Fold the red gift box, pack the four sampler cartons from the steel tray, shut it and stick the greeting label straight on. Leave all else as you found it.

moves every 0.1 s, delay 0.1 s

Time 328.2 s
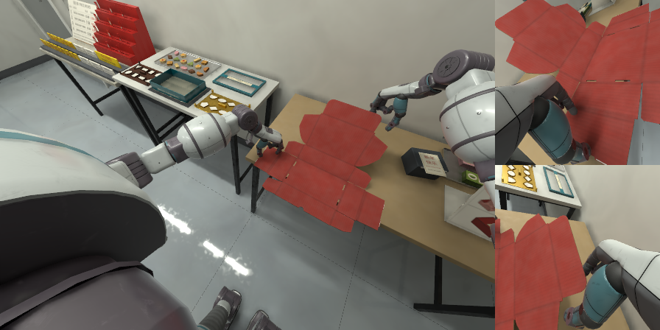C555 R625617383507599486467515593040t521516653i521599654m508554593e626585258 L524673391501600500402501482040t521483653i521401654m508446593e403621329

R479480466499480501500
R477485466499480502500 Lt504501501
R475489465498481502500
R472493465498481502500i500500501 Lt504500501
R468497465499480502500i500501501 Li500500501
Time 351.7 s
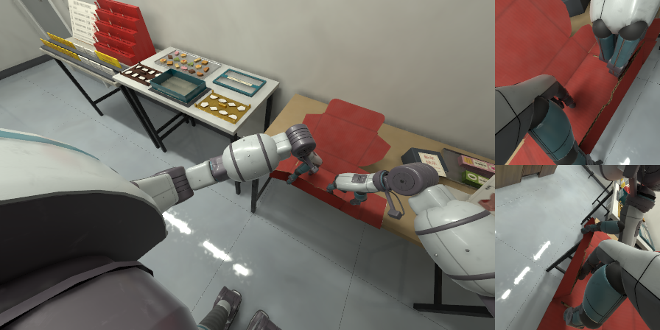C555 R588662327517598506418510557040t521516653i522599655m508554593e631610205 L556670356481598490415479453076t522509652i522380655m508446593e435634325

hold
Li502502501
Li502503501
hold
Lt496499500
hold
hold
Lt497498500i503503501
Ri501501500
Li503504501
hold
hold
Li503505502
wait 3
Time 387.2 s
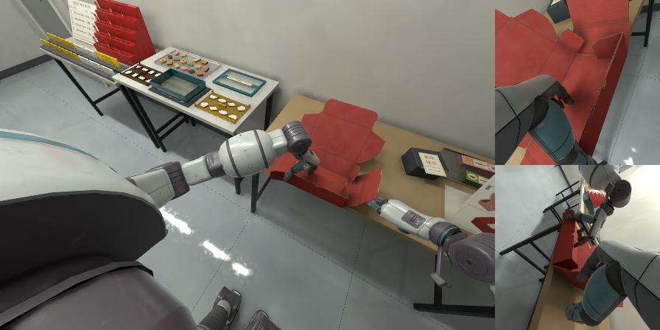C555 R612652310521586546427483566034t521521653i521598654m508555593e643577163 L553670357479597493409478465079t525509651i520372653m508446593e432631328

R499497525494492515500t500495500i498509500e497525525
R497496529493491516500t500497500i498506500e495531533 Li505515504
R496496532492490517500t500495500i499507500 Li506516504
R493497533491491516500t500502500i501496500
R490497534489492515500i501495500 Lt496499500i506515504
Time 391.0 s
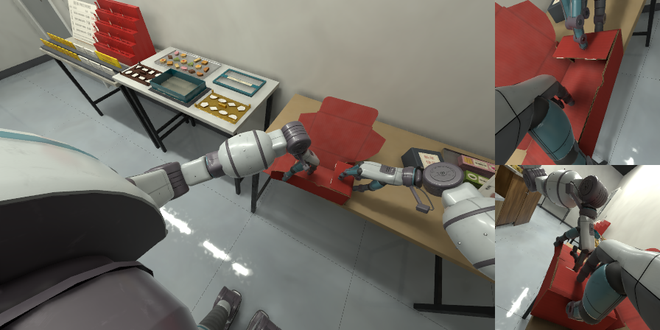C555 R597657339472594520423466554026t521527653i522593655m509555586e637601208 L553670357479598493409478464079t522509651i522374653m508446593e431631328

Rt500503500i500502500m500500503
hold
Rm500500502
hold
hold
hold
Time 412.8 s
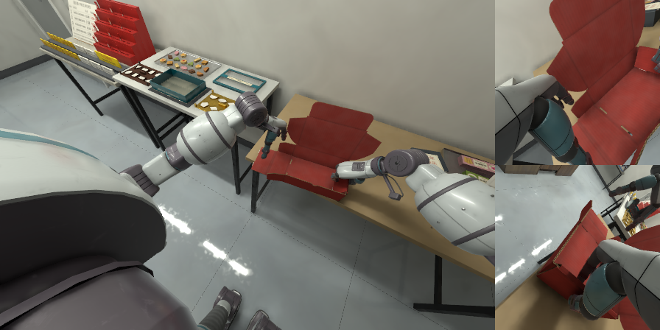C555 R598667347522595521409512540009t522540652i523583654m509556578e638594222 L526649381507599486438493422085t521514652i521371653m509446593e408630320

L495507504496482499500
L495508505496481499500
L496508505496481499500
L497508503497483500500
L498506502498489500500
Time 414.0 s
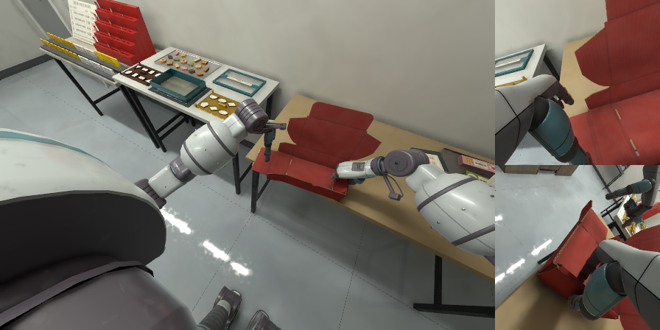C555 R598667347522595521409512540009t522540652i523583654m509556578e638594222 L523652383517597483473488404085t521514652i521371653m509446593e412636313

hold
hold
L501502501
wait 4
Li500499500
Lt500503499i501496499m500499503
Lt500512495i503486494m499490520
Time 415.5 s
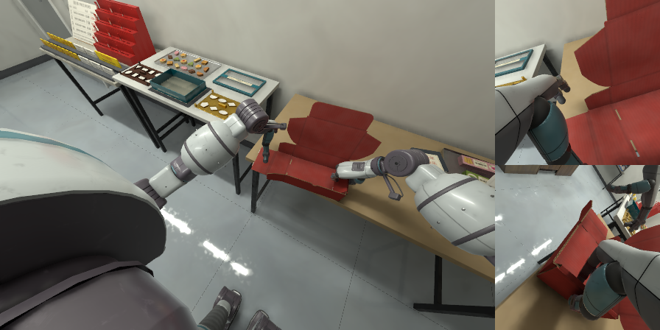C555 R598667347522595521409512541009t522540652i523583654m509556578e638594222 L523652383517597483473488405119t520542634i529342632m504355638e413636313

Lt502502497m501489495
hold
L508505500
L516509498499499501500
L522512497m500500499
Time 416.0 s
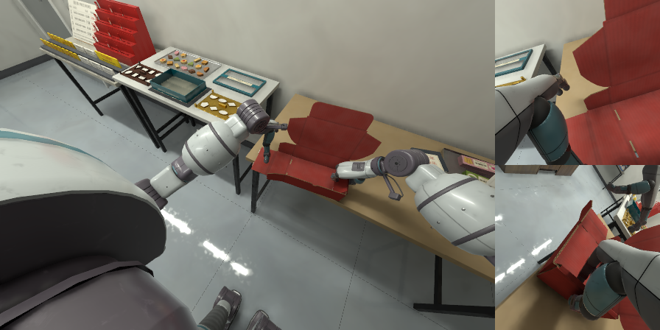C555 R598667347522595521409512541009t522540652i523583654m509556578e638594222 L525653383517597483473488405119t522544630i530341630m506339632e414637313

L524512497499499500500
L521514496499499500500
L519516495499498500500
L516517494499497501500
L513516493499497501500
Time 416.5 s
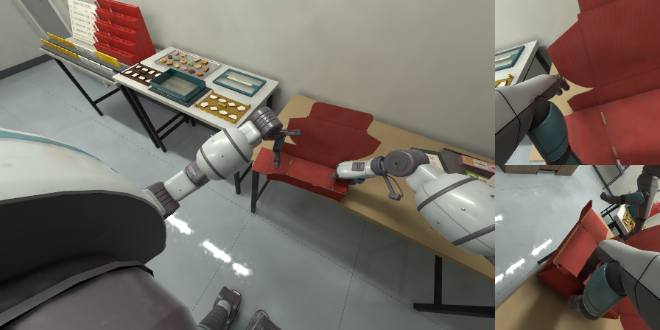C555 R598667347522595521409512541009t522540652i523583654m509556578e638594222 L535661380517597481476485404119t522544630i530341630m506340631e424641311

L509511490500497500500
L505507488500496500500
L502503487501496500500
L501502487501496500500
L501503491501497500500
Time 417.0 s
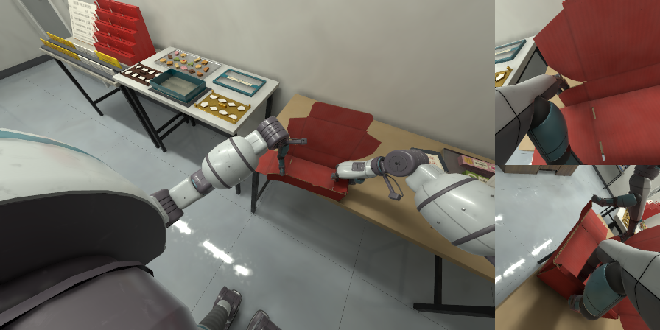C555 R598667347522595521409512541009t522540652i523583654m509556578e638594222 L537664374518597483483486402119t522544630i530341630m506339631e426644306

hold
L501502500
hold
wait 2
Rt502525492i504476493 L501504501503500500500
Rt501518495i502483496 L501507501506500499500
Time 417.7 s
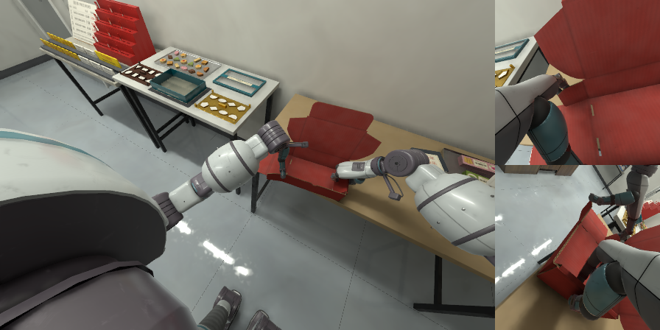C555 R598667347522595521409512541009t522540652i523583654m509556578e638594222 L538664372518597484484487402119t522544630i530340630m506339631e426644305

Rt501513496i502488497 L501509500507500499500
Rt500510497i501491498 L501508500507500499500t500498501m500502502
Rt500508498i501493499 L502505500505500499500t500499501i500501501m500501501
Rt500507499i500495500 L502503501503500500500t500496503i500503502m500501501
Rt500506499i500496500 L503503502t500495504m500501500
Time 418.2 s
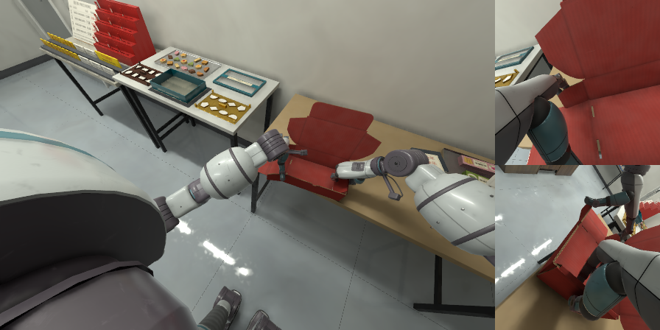C555 R598668348522595521409512541011t522539652i523584654m509556578e638594223 L538666373520598493484496401119t522545629i530340630m506340632e423645302

R502510500499500500500t500504499i500497500 L504502502503500500500
R501509501499500501500t500502500i500499500 L504501501
R499507502500500502500t500501500i500501500 L504500501
R497504503500499502500t500500499 L504500502503500499500
R496500503500499502500i500501500 L504499502
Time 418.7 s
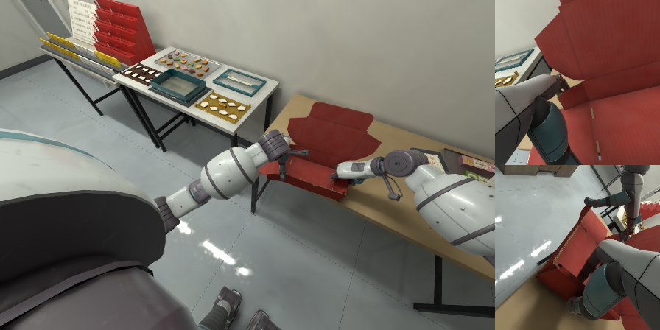C555 R597668347520596521409510540015t521535653i523585654m509556578e637595222 L539665372520598495483498401119t519545630i530342631m506341632e423645302

R494498503499500502500t501501499 L504499501t502496503
R494497503500500502500t501501500i500503500 L503499500502499500500
R495498502500500502500t500497500i499506500m500499504 Li500501501
Rt500495499i499508500m500498509 Lm500501501
Rt500496499i499508500m500498509 Lt502497502i500502501
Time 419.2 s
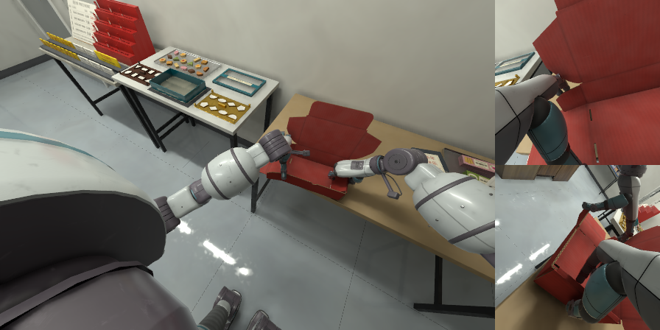C555 R595667348517596521409507540023t522529653i522589654m509556579e637595223 L540664373520598497483500401119t519542631i529342632m506341632e424645301

Rt500497500i499506501m500500508 Li500502501
Rt500501500i500502500m499500506 Li500502502m500501501
Rt500506500i501495500m500500503 Lt501498502
Rt500508499i501492499m500500497 Lt501497502m500501501
hold
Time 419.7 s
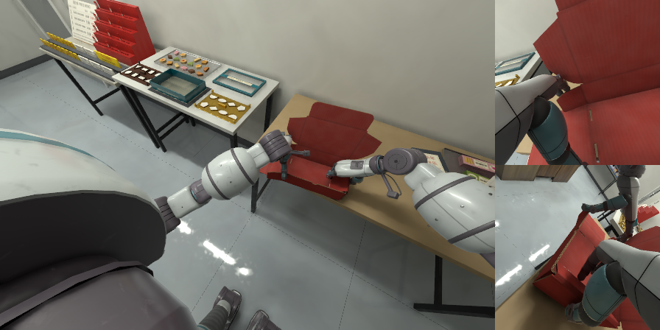C555 R594667349516596521409507540030t521524653i522595654m509554591e637595223 L540663373520598497483500401119t520541632i529344633m506342633e424645301

Rt500507499m500500496 Lt501497502i500502501m500502501
Ri500498500m500500496
Rm500500496
Rt501506499m500500496 L500504500
Rm500500497 L500505499
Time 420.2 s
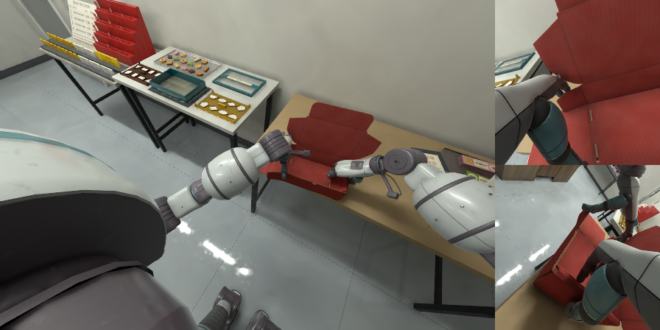C555 R595667349516596521409507540026t521527653i522591654m509554584e637595223 L540663373520598497484500401119t520540633i529344633m506344634e424645301

Rm500501497 L499506499500501500500
Rt501505500 L499506499
L499507499i501501501
L499507499
L499507499501501500500t499497502
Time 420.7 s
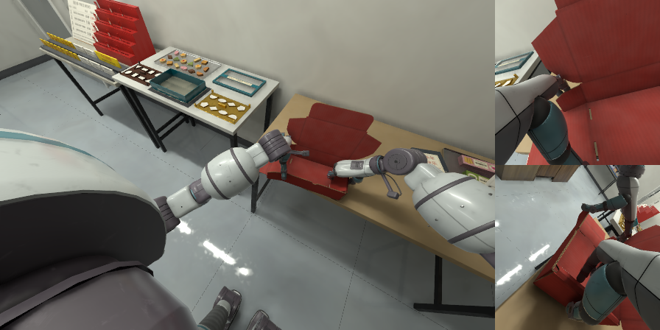C555 R595667349516596521409507540026t521527653i522591654m509555581e637595223 L539664372520598496483499402119t521541632i530344633m506344634e423645301

L499506500
Ri500499500
Rt502504499m500500501 Li500501501
hold
Ri500500501m500500502
Rt501505499i500499500m500500501
Lt498496503
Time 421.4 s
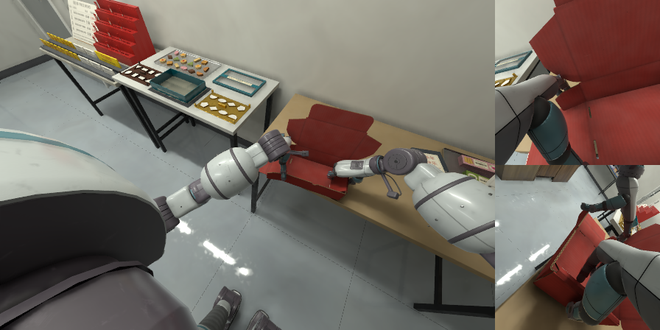C555 R595667349516596521409507540026t521527653i522591655m509555582e637595223 L539665372520598495482498402119t521541632i530343633m506344634e423645302

Rt501503500i500501500 Lt499497502
Ri500501500m500500501 L500504501t500499501i500501500
Rt501505500i500499500 L500503501t500500499i500499500m500499500
Rm500500499 Lt500501499i500499499m500499499
Rt502507499i500496500 L499501500m500500501
Ri500497500 L499502500t500497502i500502501
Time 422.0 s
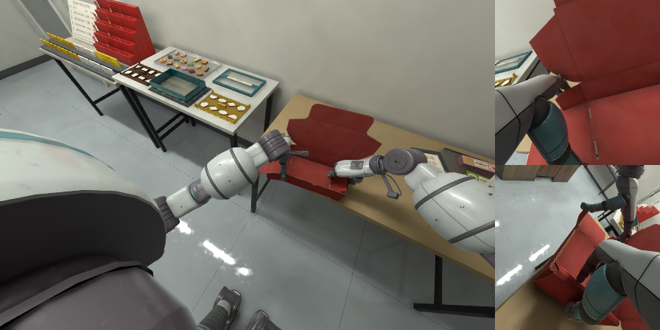C555 R594667348516596521409507540026t521527653i522591654m509555583e637595223 L539665372520598495482499402119t521543631i530342633m506343634e423645301

Rt502505500i500499500 Lt500492506i500506504m500502502
Rt501503500i500501500m500500502 L500503501t500488508i500509505m500504501
Rm500499503 L500504500t500487509i500509505m500504501
Rt501502500i500501500m500499504 L500506500t500490507i500506504
Ri500501500m500500504 Lt499496503i500501501m500500501
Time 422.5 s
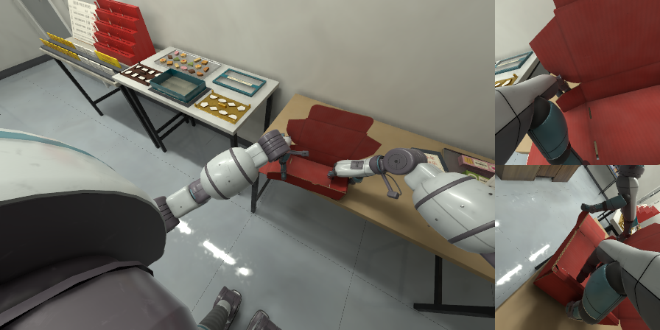C555 R595667349516596521409507540025t522527653i522591655m509554584e637595223 L539664372520598495482499402119t522537635i529349637m506347636e423645302

Rm500500504 Lt499501500i500497499m500498500
Rt500502500m500500503 L500507501t499500499
Ri500501500m500500502
Rm500500502
hold
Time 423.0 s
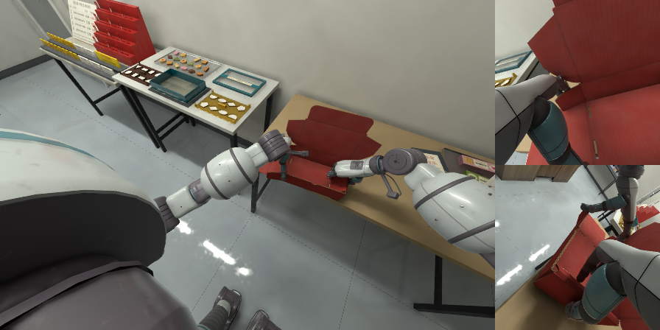C555 R594667349516596521409507540027t521526654i522593655m509554589e637595223 L539665372520598495482498402119t521541632i530346636m506345636e423645302

Li501501500
Rt501503499i500498500
Rt501504499m500500498 Lt500496503
hold
Rt500505499i500497499m500500497 Li500501501
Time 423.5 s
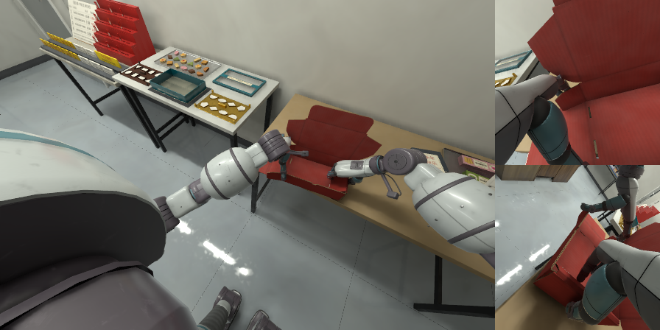C555 R594667349516596521409507540026t522527653i522592655m509554589e637595223 L539665372520598495482498402119t522541633i530346635m506345636e423645302

Ri500497500m500500497
Ri500498500m500500497 L501505502
Rt501506500i500497500m500500497 L501505504
Rt501505500i500499500 L502504505
Rt501503500 L502504505
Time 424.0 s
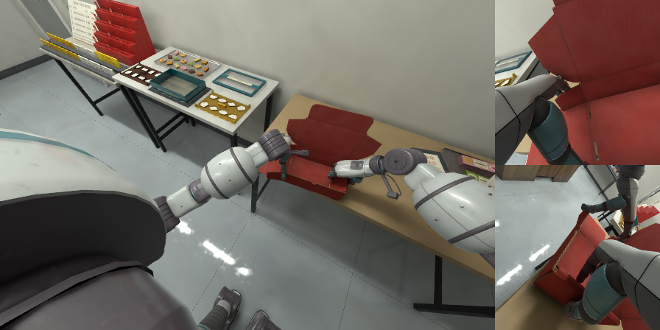C555 R594667349516596521409507540025t522527653i522591655m509554584e637595223 L540665373520598495482498402119t522541633i530346636m506345636e424645302

Ri500501500m500500501 Lt499496502
Rt501502500m500500503
Ri500501500
Rt500502500m500500503
Rm500500503
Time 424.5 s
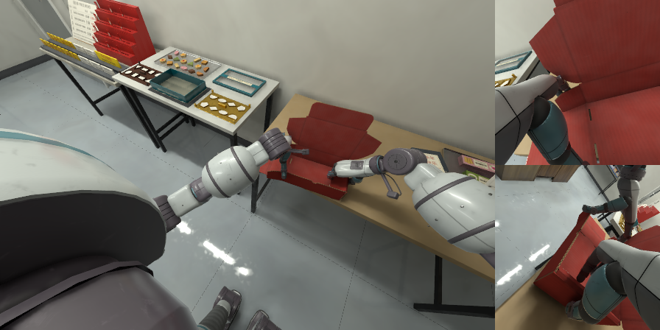C555 R594667349516596521409507540026t522526654i522592655m509554587e637595223 L540664374520598495482498402119t521540633i530346636m506345636e424645302

Rt500502499i500501500
Rm500500502 L500505501502499500500
L502505499502497500500
Rt500504500i500498500 L503505498502496500500
Rt500507499i500495499m500500498 L504505497502495500500t501497503
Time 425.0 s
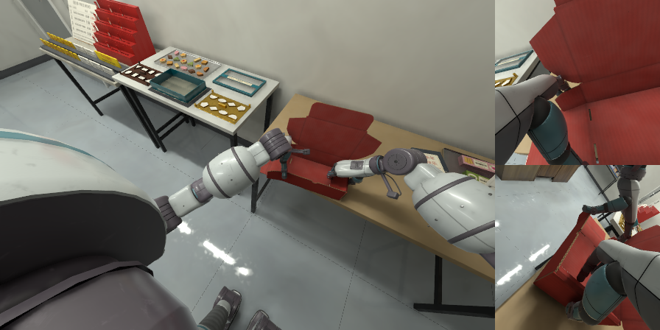C555 R594667349516596521409507540027t522526653i522593655m509554590e637595223 L540664373520598495484498401119t519540633i530346636m506345636e425645302

Rm500500496 L504505496502494500500t503497503
Rt501507499 Lt505498502
Rt502506499i500499500m500500496 L503505498t507496503i499502502m500501501
Lt508496503
Rt502505499i499500500 Li498502501
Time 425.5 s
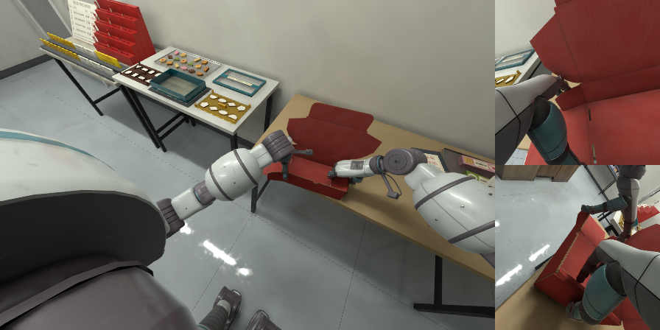C555 R595667349517596521409507540026t520526653i522591654m509554584e637595223 L541664373521598496488498401119t517539634i530346636m506346637e427647300

Lt508496503i498502501m500501501
Rt503504500i500501500m500500501 Lt508496503
Rt503505500 L502505499
Ri500499500 L500506498i499502501
Rt503508499i500498500m500500499 L499506498
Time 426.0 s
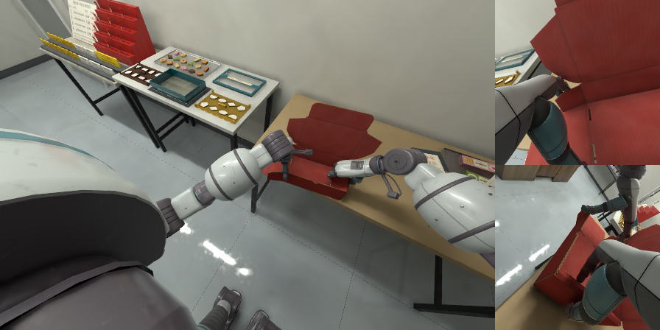C555 R595667349516596521409507540027t521525653i522591654m509554585e637595223 L541664372521598495487498401119t518538634i529347636m506347638e427646300

Rt502511499i500495500 L499505498
R501502500500500498500t503521496i501486498
R502502501499499497500t504531491i503476494m500501499
R501502501499499496500t505534490i504476493m500501497 L502505499i499502501
R499502502499499496500t505534489i503481494
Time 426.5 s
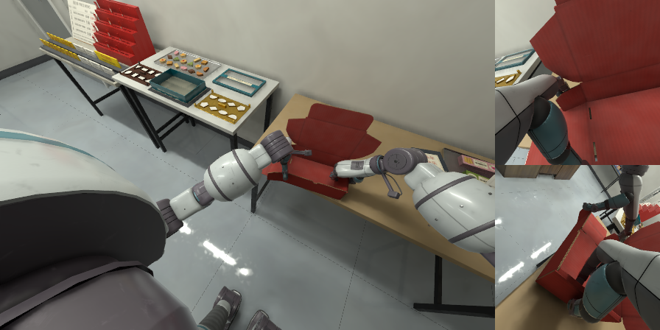C555 R596667349519596520409510539009t521535652i524574651m509555583e637595223 L540664372520598496488498401119t520538635i528347636m506347638e426647300

R497502502499499496500t505532489i501490497m500501497
R497502502499499497500t505531489i501494499
R498502501t505530489m500500498
R499503500501500501500i501494498
R500504499501500503500t506528489i501492497
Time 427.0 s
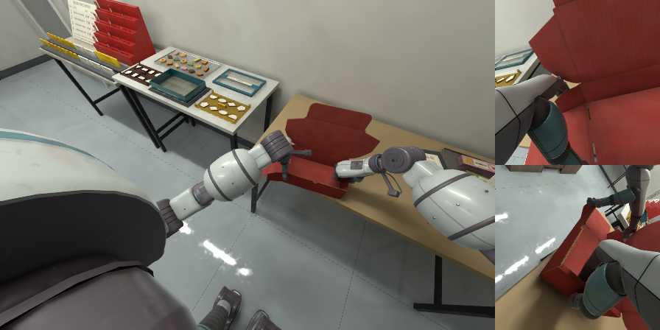C555 R598668349524595520409515538000t522543651i526567650m509556579e637594225 L540664372521598495488498401119t519538635i527348637m506347638e426647300

R501504498t506527489
hold
R499504499500500501500t507529489i502487496
Rt507530488i502486495
hold
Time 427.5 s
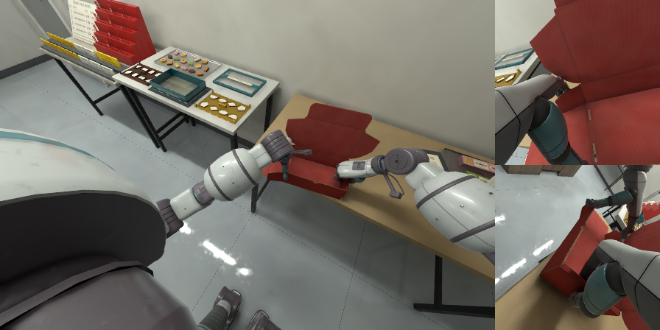C555 R599668348522595521409512539000t521545651i525568651m509556579e637594223 L540664372520598495488497401119t520538635i528348637m506347638e427647300

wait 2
R499505499
hold
Rt508530487
hold
Rt509526489i502488496 Lt505498502
R500507500500499502500t508521492i500494498
R501509501499499504500t508518494i500497500
R501512502498499505500t507515495i499500500
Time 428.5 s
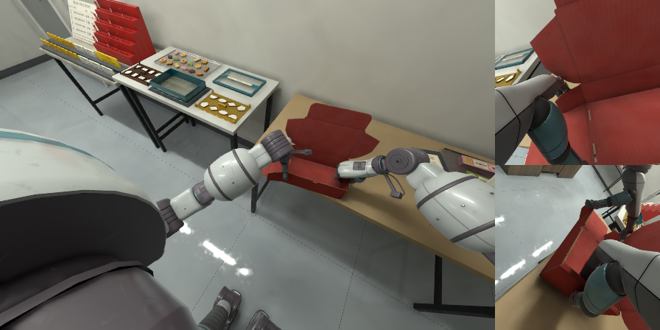C555 R599668349519596521408510538000t522545652i525569652m509556578e637594224 L540664372520598495488497401119t520537636i528348637m506347638e427647300

R502514502498499505500t507513496i499500501
R502517502498499506500t500510497i500497499 Li501502501
R502518502498499506500t499509497i500498499
R503518502
R504517502498500503500t500511498i500499500
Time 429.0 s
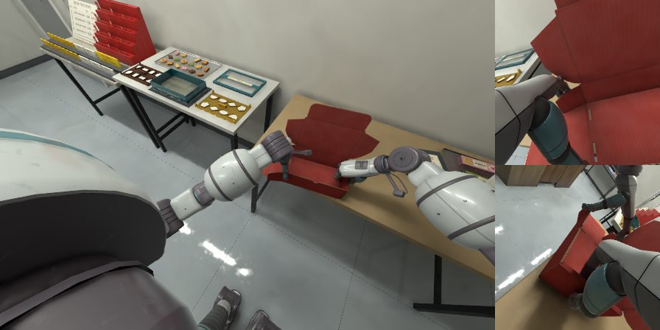C555 R599669350513597520407505536001t522542652i525570652m509557575e637596225 L540664372521598495488498401119t521537636i528348637m506347638e427647301

Rt501511498i500500501
hold
Rt501511497 Lt503498501
R505515502500500505500i500500499
R507514502500500509500e497507498
R508513502500499511500
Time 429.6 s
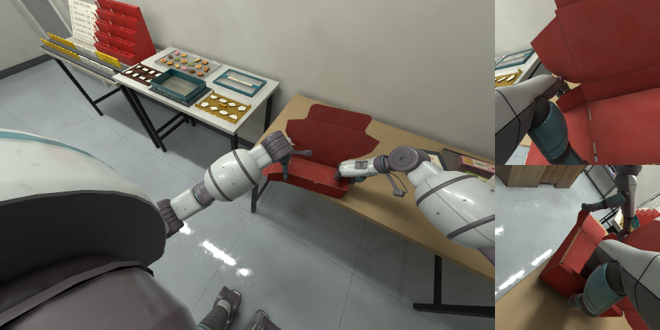C555 R599669350512597519407504537002t522541653i525570653m509557575e636596226 L540664372521598495489498401119t521538635i529349637m506347638e427647300

R508513502500499511500 Li500501501
R507515502500500508500t501512497
R505517501499500506500 Lt500497501
Lt499497502
hold
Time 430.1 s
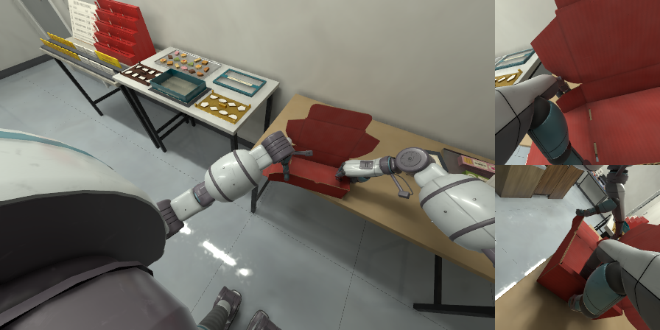C555 R600668350501598521407494535005t521538654i525570652m509557577e636598225 L541664372521598496489498401119t523538634i529348637m506347638e428647300

R502503502500500500500 L502502502500500500500i500501501m500501500
Li501501501
Lm500501501
L501502501i501502502
hold
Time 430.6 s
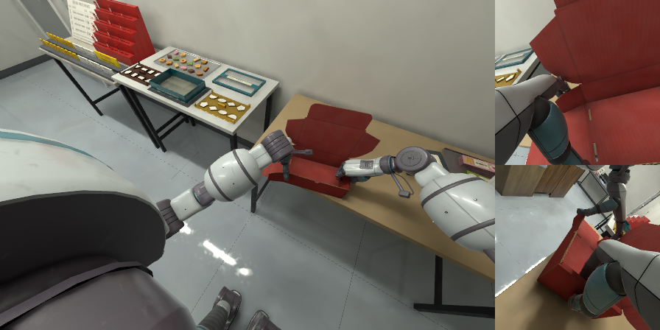C555 R599668350503598521407495535004t521539654i525571652m509557577e635597223 L540664371521598495489497401119t522538635i529348638m506348638e427647299

R500507500499500503500i500499500 L500503500
R500514499499500505500 L499505498502500500500t499498502i500503501
R501521498498500506500 L498506497503500500500m500501501
R501524498 Lt499498502i501502501
R501525498497500503500 L500507500t499497502
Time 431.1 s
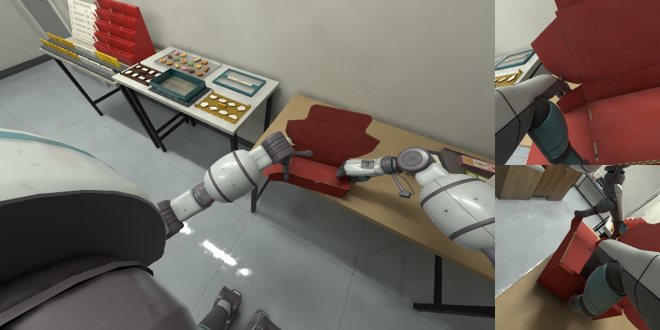C555 R599668351499598521407491535006t520538654i525571652m509557577e635598225 L540664372521598497489499401119t523536637i529350639m506348639e427647299

R502525499 Lt499496502i500502501
Lt499496503i499503502m500501500
Lt499495503i499504502
L502506502502500500500t498495503
Lt498495503i500505502m500501501
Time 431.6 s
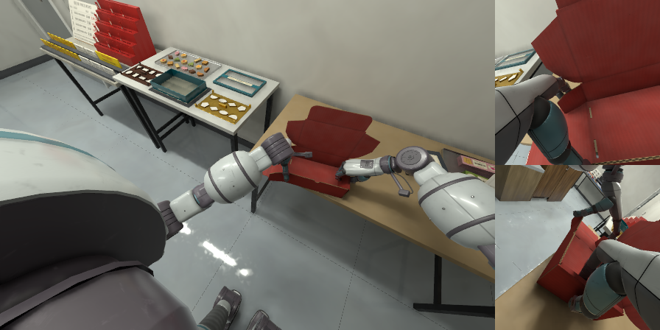C555 R600669351499598520407492536006t520537654i525571652m509557576e635598226 L540665371521598497489499401119t523534639i530350639m506350639e427647300

hold
hold
Lt498496502m500501500
hold
R502523498499499503500t503519495i501495499m500499504
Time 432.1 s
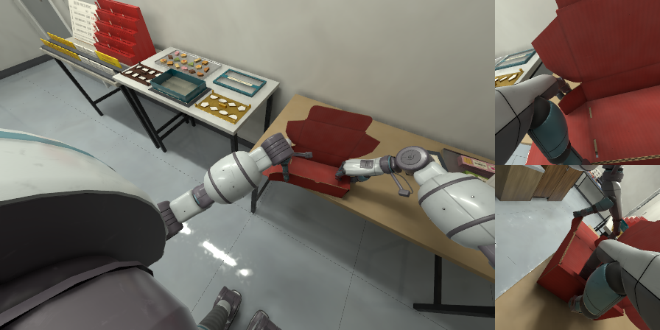C555 R600669351500598520407492536006t520537654i525571652m509557576e635598226 L540664371521598497490499401119t523532641i530352640m506351640e427647299

R502520499500499499500t505530490i503485494
R502516500500499495500t506536487i504479491
R501512501500499492500t505535487
R500509502501499491500m500499503
R499505502501499491500
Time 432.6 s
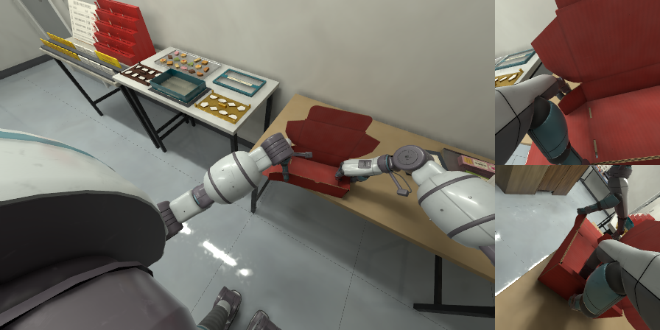C555 R600669350509597520406502535002t522541653i526570652m509557575e636596226 L540664371521598497490499401119t522532641i530353640m506351640e426647299

R499503503501499492500e503492503
R499502503501499495500i502485493
Lt499497501
Lt499500501i500502503m500501502
Lt499500500
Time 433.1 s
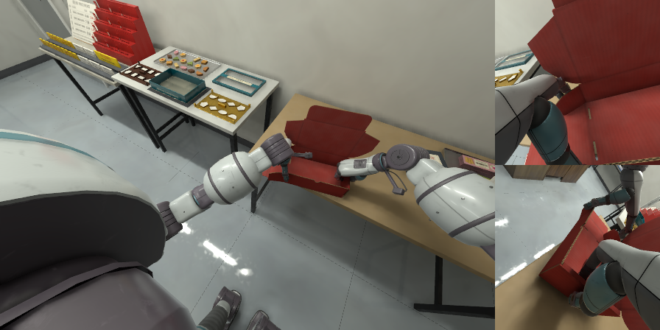C555 R600668351519596521407511534000t523543653i527567651m509556576e636593226 L540665371521598498490500401119t522529642i530353640m506351640e426647297

hold
R499503499500500502500 L499504500t500498501i500503502m500502502
R501502499501500506500 Lt500497502i500504502m500502502
R502501498502500510500
R504500498503500513500 L500504499500500501500t499496502m500501501
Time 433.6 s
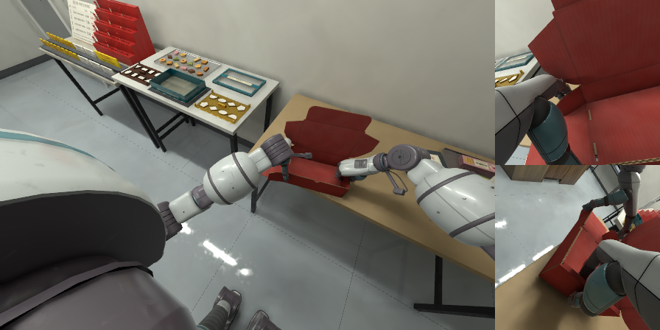C555 R600668351514596522406506534000t523543653i527566651m509557577e636595224 L540664371521598498490501401119t522530642i529354643m506354644e426647298

R505499498503500514500t502531487 Li500502501
R505500498503500515500i501485493
R504500499503500513500 Lt499497501m500501500
R502501499502500509500 Lt499497501
Lt499497501
